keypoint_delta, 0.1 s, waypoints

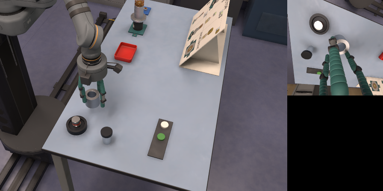R -124 936 789, 1 100 0, -70 1 71, 67. Camera 1904, 5 75 65, 100 -6 0

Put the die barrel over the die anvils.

R452494435490501507506500490
